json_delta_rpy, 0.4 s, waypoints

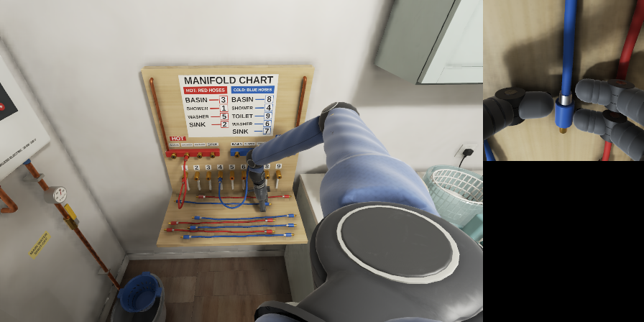R 595 -802 7, -6 -23 -97, 63 -77 14, 18, tips 0 -20 156, 15 20 159, -15 20 159. Base. Head -48 37. Camera 114 -76 967, 53 -59 -60, -74 -67 0

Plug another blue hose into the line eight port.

{"arm": {"position": {"x": -6.8, "y": 8.6, "z": -2.6}, "rotation": {"roll": -0.3, "pitch": -0.4, "yaw": 0.2}, "grip": 0.14, "thumb": {"thumb_x": 0.0, "thumb_y": -2.7, "thumb_z": 2.6}, "index": {"index_x": 0.0, "index_y": 1.9, "index_z": 1.7}, "middle": {"middle_x": 0.0, "middle_y": 0.9, "middle_z": 1.7}}, "base": {"forward": -0.1, "left": 0.2, "turn_left": 0.0}, "head": {"pan": 0.4, "tilt": 0.1}}
